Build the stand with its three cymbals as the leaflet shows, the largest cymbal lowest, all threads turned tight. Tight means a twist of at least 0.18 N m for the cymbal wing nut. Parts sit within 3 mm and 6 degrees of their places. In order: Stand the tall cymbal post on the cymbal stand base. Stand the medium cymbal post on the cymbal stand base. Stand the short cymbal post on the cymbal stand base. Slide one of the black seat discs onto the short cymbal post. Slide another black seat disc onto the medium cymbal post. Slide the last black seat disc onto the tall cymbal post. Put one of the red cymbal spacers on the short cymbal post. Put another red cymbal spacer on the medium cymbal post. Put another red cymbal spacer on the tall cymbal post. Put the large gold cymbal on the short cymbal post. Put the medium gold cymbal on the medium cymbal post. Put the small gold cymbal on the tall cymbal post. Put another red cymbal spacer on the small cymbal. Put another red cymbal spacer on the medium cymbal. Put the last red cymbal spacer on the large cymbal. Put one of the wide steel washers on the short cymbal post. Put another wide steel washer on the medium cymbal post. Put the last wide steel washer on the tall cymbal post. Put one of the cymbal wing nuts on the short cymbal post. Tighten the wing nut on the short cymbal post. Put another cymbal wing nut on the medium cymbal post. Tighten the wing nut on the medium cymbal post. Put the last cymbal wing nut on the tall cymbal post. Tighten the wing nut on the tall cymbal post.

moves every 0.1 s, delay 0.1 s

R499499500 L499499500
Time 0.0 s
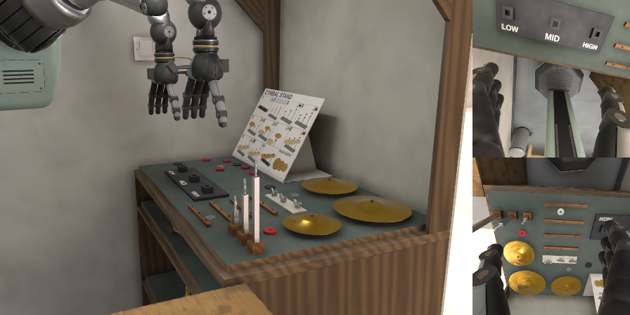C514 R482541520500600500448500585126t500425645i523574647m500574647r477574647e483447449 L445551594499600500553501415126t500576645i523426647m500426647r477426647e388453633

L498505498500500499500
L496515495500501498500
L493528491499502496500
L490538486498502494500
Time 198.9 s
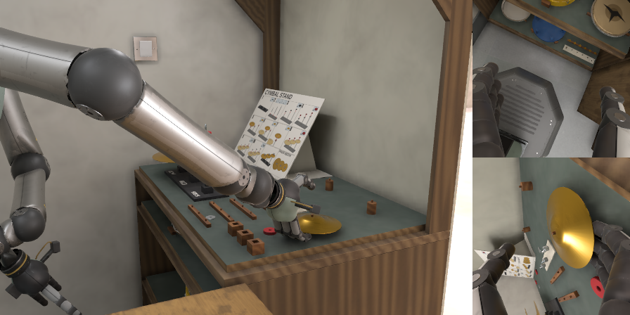C514 R540593505552547571472588462097t500442645i523557647m500557647r477556647e456515412 L393652496543583535570494429126t500576645i523426647m500426647r477426647e356584552

R502502505502500499500t500512501i500494501m500494501r500495501
R502502505t500515501i500492501m500492501r500494501
R502502505501500498500t500520499i500490500m500490500r500491500
R502501505502500498500t500516499i500492500m500492500r500493500
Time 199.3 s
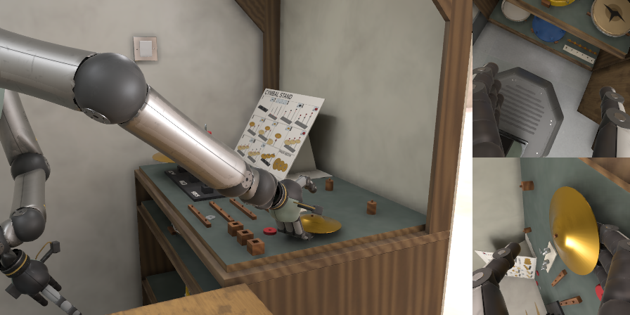C514 R541594507552545572473589464079t500454646i523550648m500550647r477550648e457517414 L393652496543583535570494429126t500576645i523426647m500426647r477426647e356584552

R501500503502500498500t500512499i500495500m500494500r500495500
R500499502t500505499m500498500r500498500
R499499501502500499500t500489500i500498499m500497499r500497499
R499498501502500498500t500491500i500497499m500496499r500496499
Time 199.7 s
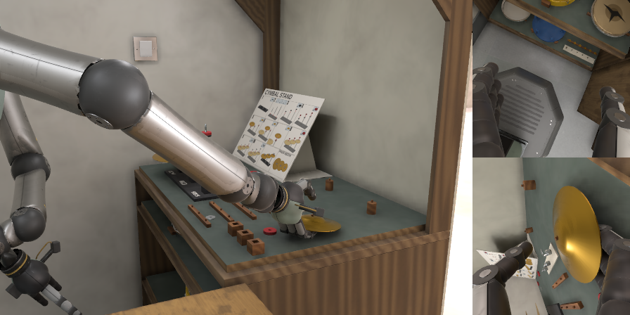C514 R542595508553542573475591466060t500466645i523544647m500544647r477544647e457519415 L393652496543583535570494429126t500576645i523426647m500426647r477426647e356584552

R499498500502500498500
R499498500502500498500t500501500m500499500r500499500
R498498499502500498500t500502500i500496500m500497500r500497500
R497498499502500498500t500505499i500498500
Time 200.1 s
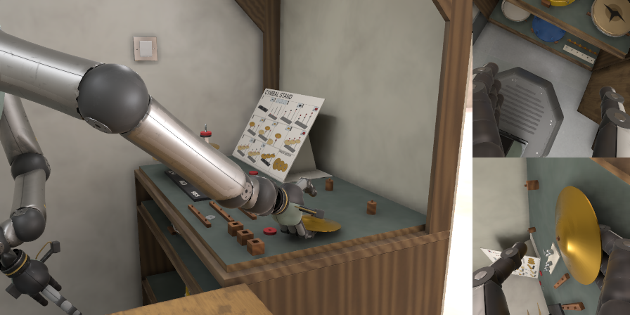C514 R542595508554539575478592469064t500459645i523541646m500541646r477541647e456520414 L393652496543583535570494429126t500576645i523426647m500426647r477426647e356584552

R497498498503500498500t500513498i500493500m500493500r500493500
R497498498503500498500t500516497i500492499m500492499r500492499
R498498498502500498500t500520496i500488499m500488499r500488499
R498498499502500498500i500491499r500491499
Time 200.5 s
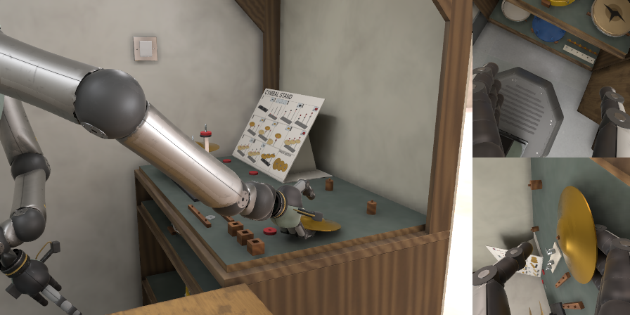C514 R541594507555534576480594472044t500471643i523534646m500534646r477534646e455522413 L393652496543583535570494429126t500576645i523426647m500426647r477426647e356584552

R498497499503500498500t500513497i500489499m500490499r500489499
R497497499503500497500t500492503i500502501m500501501r500502501
R497498499503500497500t500493504i500502501m500502501r500502501
R497499499503500498500t500492504i500501501m500501501r500501501
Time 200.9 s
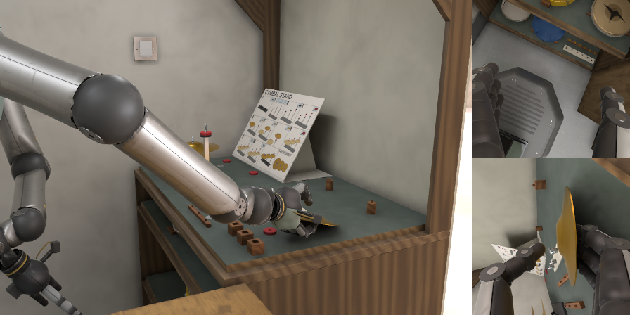C514 R541594506556530577483596476029t500479642i523529646m500527646r477529646e454524413 L393652496543583535570494429126t500576645i523426647m500426647r477426647e356584552

R498498499503500498500t500498501i500499500m500499500r500498500
R498498499503500498500t500505499i500496499m500497500r500495499
R498498500503500497500t500513496i500492498m500493499r500492498
R497498500503500497500t500515495i500492498m500492498r500491498
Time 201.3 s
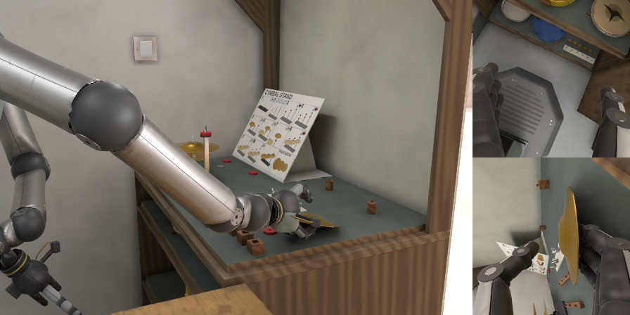C514 R541594506557524578486597480031t500477644i523528646m500526646r477528647e454527413 L393652496543583535570494429126t500576645i523426647m500426647r477426647e356584552

R497498499503500498500t500516494i500490498m500491498r500490498
R498497499503500497500t500510496i500494499m500495499r500493499
R498498499504500497500t500506497i500495499m500497499r500495498
R497498499504500498500t500501499i500498499r500498499
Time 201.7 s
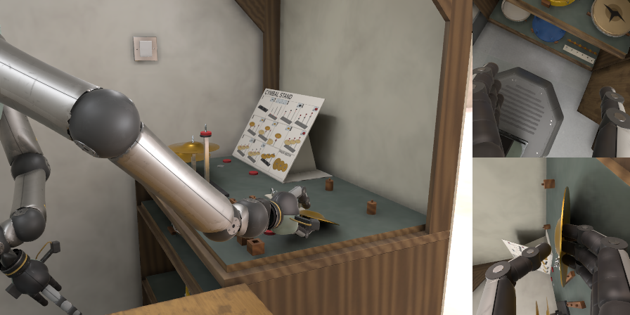C514 R540594505558518580490598485007t500493639i523520645m500518645r477520645e453530414 L393652496543583535570494429126t500576645i523426647m500426647r477426647e356584552

R498497500503500497500t500501500i500498499r500498499
R498497500503500497500t500502499i500498499m500498499r500498499
Rt500508498i500492499m500492499r500492499
Rt500508498i500492499m500492499
